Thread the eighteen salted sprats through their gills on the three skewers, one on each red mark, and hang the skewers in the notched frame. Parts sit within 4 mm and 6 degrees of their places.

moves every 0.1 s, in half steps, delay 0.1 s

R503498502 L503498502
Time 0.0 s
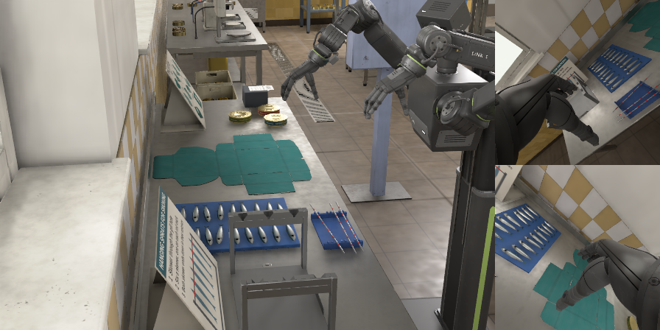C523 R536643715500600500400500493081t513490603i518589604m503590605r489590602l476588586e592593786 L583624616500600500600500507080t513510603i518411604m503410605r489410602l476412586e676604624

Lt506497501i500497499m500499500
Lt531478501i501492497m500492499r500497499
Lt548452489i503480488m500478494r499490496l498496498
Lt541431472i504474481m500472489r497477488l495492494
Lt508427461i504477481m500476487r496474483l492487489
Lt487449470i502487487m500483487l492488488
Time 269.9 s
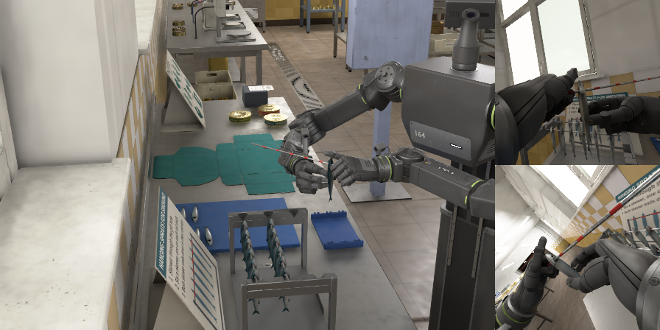C523 R544657588576498435436504424019t513524604i520555605m506555605r491535547l482535543e542667706 L543654583416554512551567555000t545416566i519461547m504463544r489465539l476463542e640648533

Rt500495500l501498503
Rm500503500r500498504l500498504
Rr500500505l500499502
Rl500500501
R500500503r500501503l501500501
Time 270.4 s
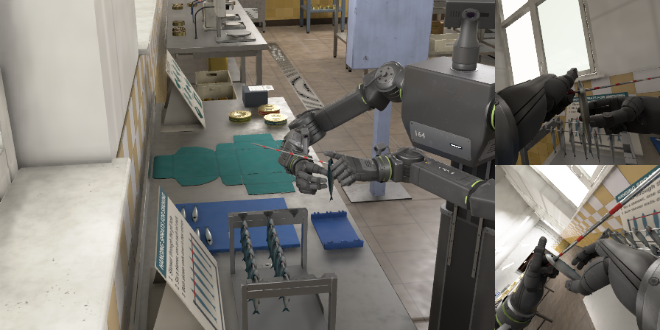C523 R544657588576498435436504424028t513519604i520560605m506560605r492534553l482533547e542667706 L543654583416554512551567555000t545416566i519461547m504463544r489465539l476463542e640648533

R490500510r500500502e500496507
R477500523l500500501
R453502543l500500501
R427502566l500500501
R402502585l500500501
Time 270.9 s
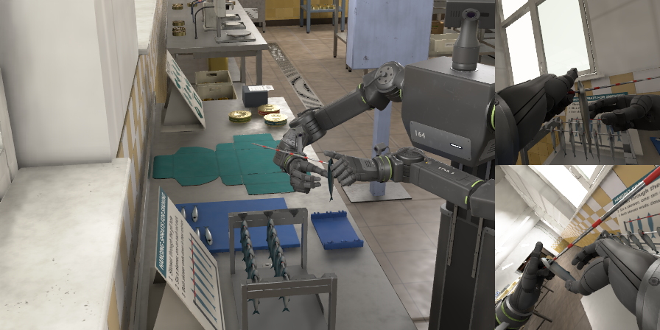C523 R539657592576498435436504424028t513519604i520560605m506560605r492534556l482533548e542666708 L543654583416554512551567555000t545416566i519461547m504463544r489465539l476463542e640648533

R387502599l500500501
R380502606l500500501e505488531
R376504608e498482520
R374504610e492478511
R376504608500500503500e488484496
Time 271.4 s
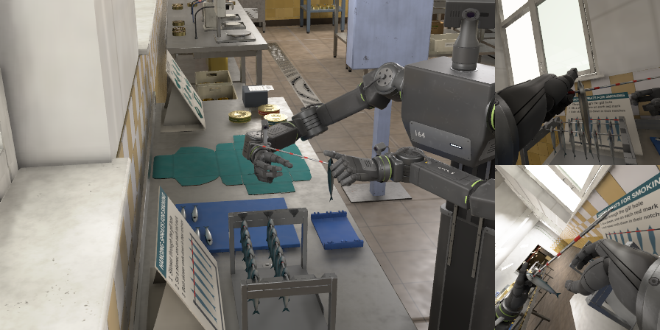C523 R516658611576499435435504424029t513519604i520560605m506560605r492534556l482533549e544665715 L543654583416554512551567555000t545416566i519461547m504463544r489465539l476463542e640648533

R382508606507504505500e485486490
R395518598518508510500
R411530589533514516500
R427542581547520523500
R437552573555524529500
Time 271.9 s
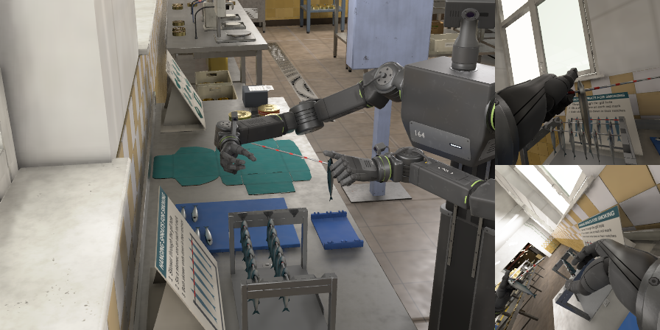C523 R494662631573510432431509428029t513519604i520560605m506560605r492534556l482533549e542660716 L542654583416554512551567555000t545416566i519461547m504463544r489465539l476463542e640648533

R442556569560526532500
R443558568563528532500
R444558566565528533500
R444558563565528533500
R445558562565528533500
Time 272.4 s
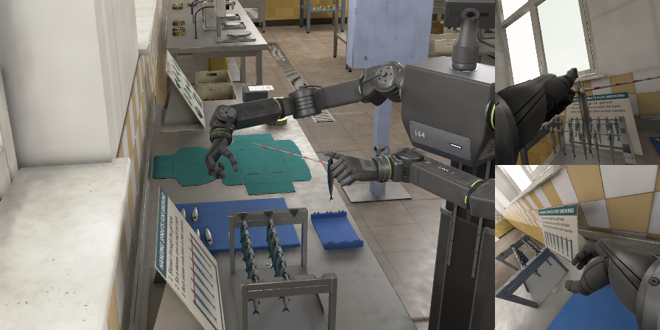C523 R481676644554552434417519447029t513519604i520560605m506560605r492534556l482533549e541650724 L543654583416554512551567555000t545416566i519461547m504463544r489465539l476463542e640648533

R445560562565528533500
R447560563564528535500
R446560560564526535500
R447562558564526535500
R446562557565528533500
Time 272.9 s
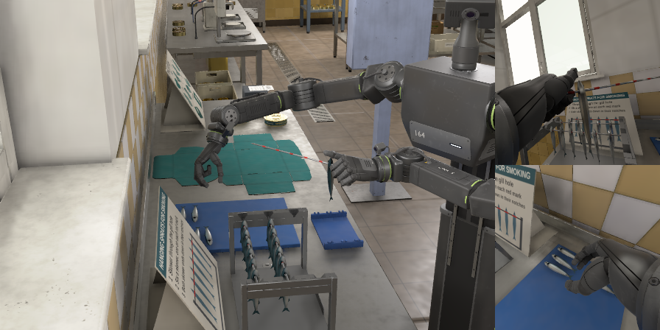C523 R468689658528586457405517472029t513519604i520560605m506560605r492534556l482533549e540645726 L543654583416554512551567555000t545416566i519461547m504463544r489465539l476463542e640648533

R446564557566528534500
R450566551560526532500
R457570543551522528500
R471566531538516522500
R485556519524510514500
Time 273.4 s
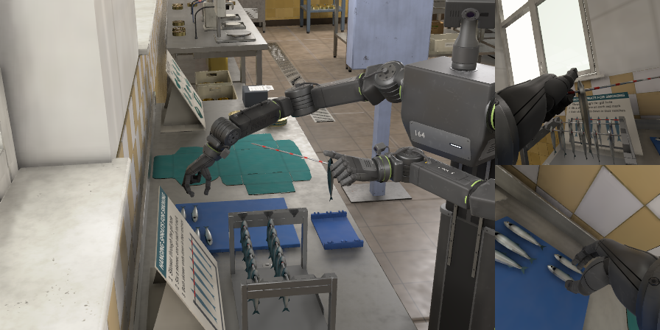C523 R457704670504600492400504494029t513519604i520560605m506560605r492534556l482533550e538647721 L543654583416554512551567555000t545416566i519461547m504463544r489465539l476463542e640648533

R494540508
R500524503
hold
hold
hold
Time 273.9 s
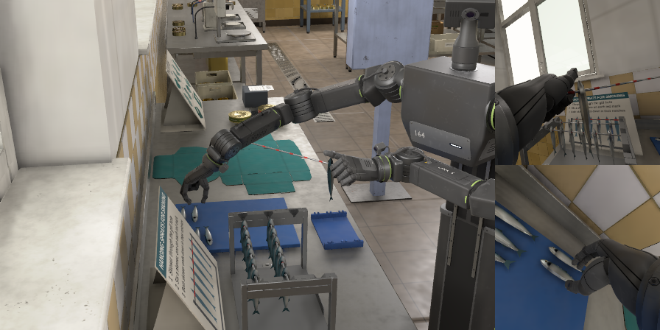C523 R455710672500600499400500497029t513519604i520560605m506560605r492534556l482533550e538651718 L543654583416554512551567555000t545416566i519461547m504463544r489465539l476463542e640648533

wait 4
R504496498
hold
hold
hold
R501510498t500502500i500498500m499498500
R498524499503498500500t500504500m499499500r500500499
R498538499503496500500t500502500m500499500r500500499
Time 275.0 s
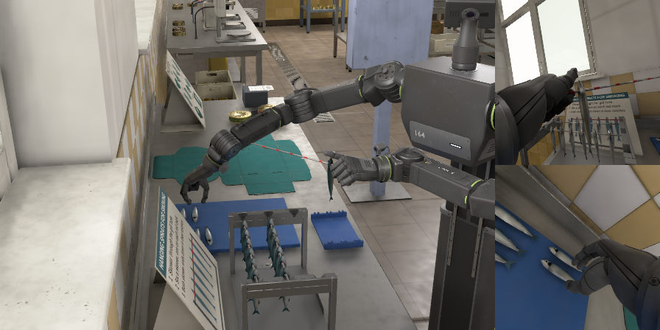C523 R455711671500600499400500497028t513519604i520559605m506559605r492534556l482533550e538651718 L543654583416554512551567555000t545416566i519461547m504463544r489465539l476463542e640648533

R497542498t500503500i500499500m500499500e494514477
R500536500502496501500t500499500r500500501
R501526498r500500501
R503514500
R503506500500500500500
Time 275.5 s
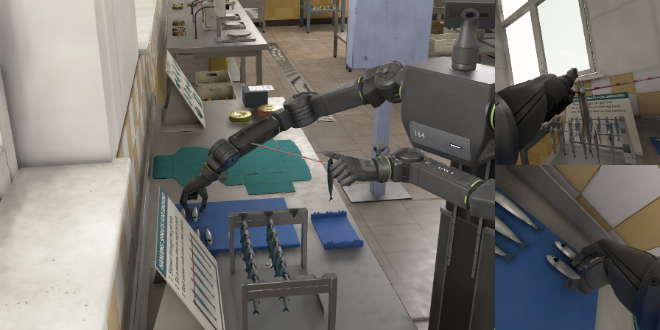C523 R454718671500600501400500495024t513521604i520558605m505558605r492534556l482533550e537654715 L543654583416554512551567555000t545416566i519461547m504463544r489465539l476463542e640648533

hold
R503498500
hold
hold
Rt500504500i500496500m500496500
hold
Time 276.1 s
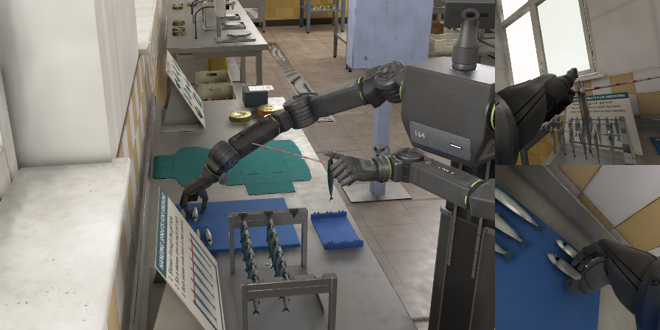C523 R454719671500600501400500495024t513521604i520557605m505558605r492534556l482533550e537654714 L543654583416554512551567555000t545416566i519461547m504463544r489465539l476463542e640648533

Rt500505500i500495500m500496500
Rt500504500i500495500m500496500
Rt500502500i500495500m500496500
Rt500499500i500501500m500498500
Rt500505498i499498499m500499499r500500499
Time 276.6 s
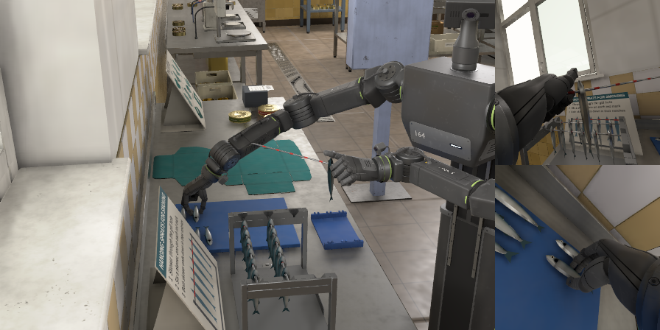C523 R454719671500600501400500495016t513524605i520552606m505552605r492534556l482533550e537654714 L543654583416554512551567555000t545416566i519461547m504463544r489465539l476463542e640648533

Rt501511497i499496498m500498498r500500498l501500499
Rt501514496i499494498m500496498r500500497l501500498
Rt501512497
Ri499494498m500495498r500500498l500500498
Rr500500498l500500498
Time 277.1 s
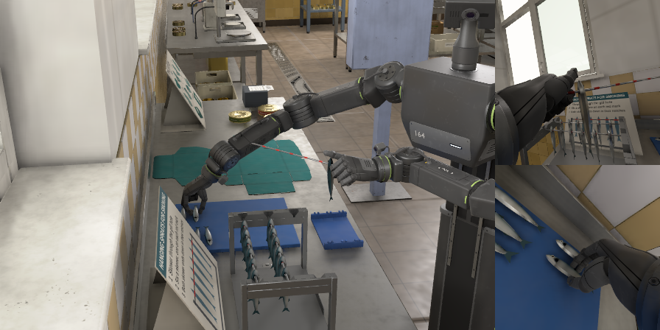C523 R454719671500600501400500495014t513526604i520552605m505552605r492534553l482533548e537654714 L543654583416554512551567555000t545416566i519461547m504463544r489465539l476463542e640648533

Rr500500498
Rr500500498l501501498
R503496500
R503492500r500500498l500500498
R503476500
R506452499498500499500
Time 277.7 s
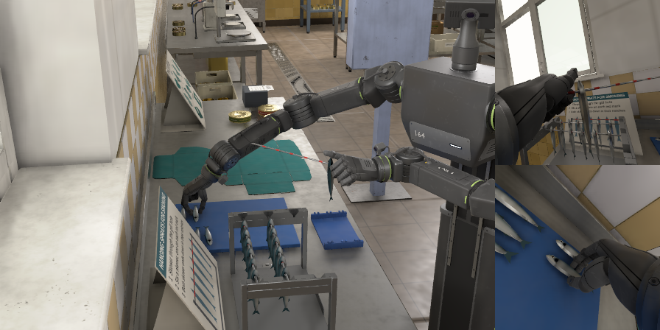C523 R454719671500600501400500495013t513526604i520552605m506552605r492534549l482534544e537654714 L543654583416554512551567555000t545416566i519461547m504463544r489465539l476463542e640648533

R510428492494498491500r500501499l500501499
R520412482485498480500
R528406473474496467500
R537410460465492456500
R544414455457488450500r500501499
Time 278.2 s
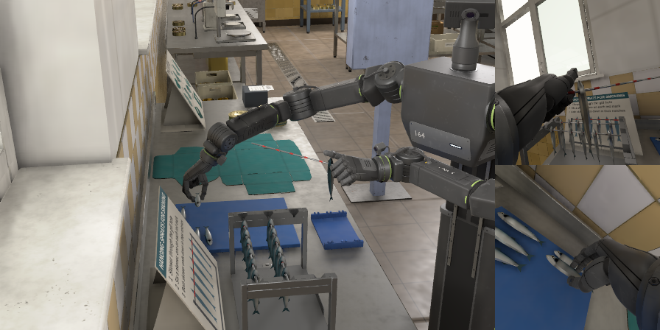C523 R457705668511599492401511493013t513526604i520552605m506552605r492534548l482535543e537649717 L543654583416554512551567555000t545416566i519461547m504463544r489465539l476463542e640648533

R547418450451486448500
R548422448447482451500
R548422448443480453500
R550424449439478458500e491496481
R550426449437478461500e491492484
